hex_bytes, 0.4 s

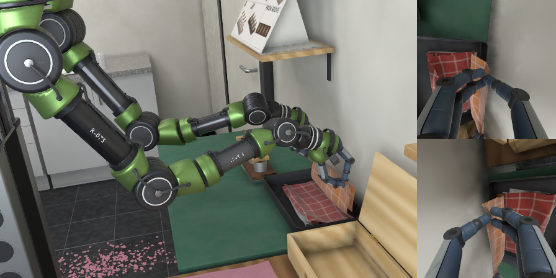R 311 561 1042, 48 87 8, -86 49 -15, 0, tips 0 -1 142, 12 15 145, -12 14 145. L 267 562 1244, 48 87 8, 86 -49 16, 0, tips 0 3 144, 12 -11 143, -12 -7 147. Base. Camera 695, -4 37 93, 100 10 0

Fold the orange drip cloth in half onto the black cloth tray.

7FE80F894800800800FFF8008008008008008008008008007FD7DF880800800800FFF800800800800800800800800800800800800
